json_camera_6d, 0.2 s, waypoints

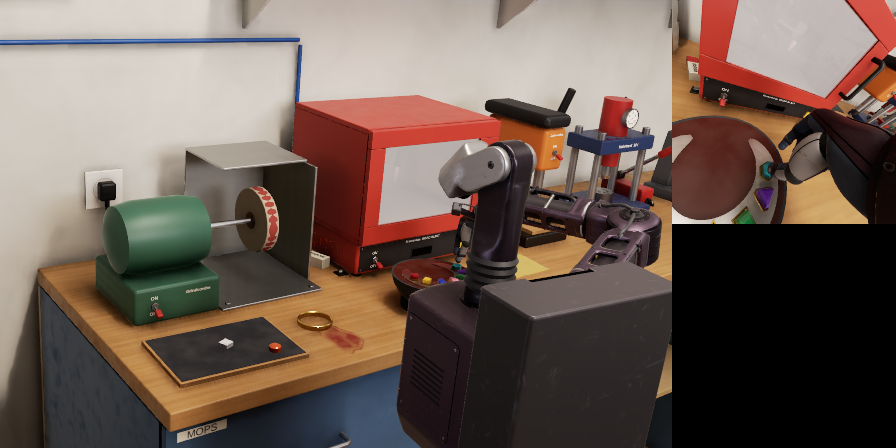R 255 61 1786, -28 87 41, -1 -43 90, 11, tips 13 22 105, 13 56 106, 5 37 60, -8 33 54, -18 34 47. Base. Camera 733, 8 -94 -33
{"arm": {"position": [0.255, 0.061, 1.786], "rotation": [-0.959, -0.249, -0.134, -0.015, -0.429, 0.903], "gripper": 0.011, "thumb": [0.013, 0.022, 0.105], "index": [0.013, 0.056, 0.106], "middle": [0.005, 0.037, 0.060], "ring": [-0.008, 0.033, 0.054], "little": [-0.018, 0.034, 0.047]}, "base": [0.000, 0.000, 0.000]}

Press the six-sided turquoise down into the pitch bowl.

{"arm": {"position": [0.253, 0.062, 1.794], "rotation": [-0.986, -0.138, -0.091, -0.018, -0.454, 0.891], "gripper": 0.011, "thumb": [0.013, 0.022, 0.105], "index": [0.013, 0.056, 0.106], "middle": [0.005, 0.037, 0.062], "ring": [-0.008, 0.033, 0.055], "little": [-0.018, 0.033, 0.050]}, "base": [0.000, 0.000, 0.000]}
